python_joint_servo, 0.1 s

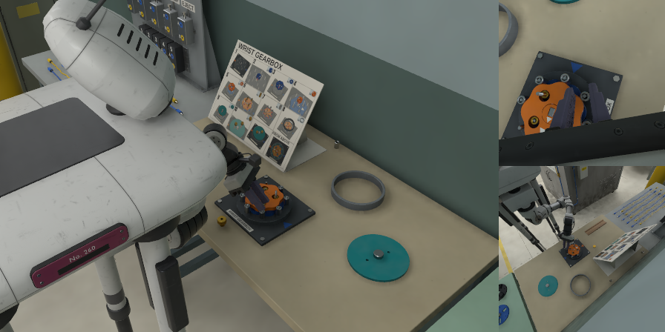R joints -107 77 84 144 77 72 27, 536 58 81, 28 -51 -81, -88 -47 0, 22. Torso joints 626. Base. Camera -136 -699 998, 50 61 -62, 76 -65 -2
arm.servo_j([-1.875, 1.337, 1.471, 2.508, 1.352, 1.257, 0.477])
arm.gripper.move(0.022)
torso.move(0.626)
base.move(0.000, 0.000, 0.000)

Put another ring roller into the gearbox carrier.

arm.servo_j([-1.793, 1.386, 1.412, 2.478, 1.384, 1.215, 0.299])
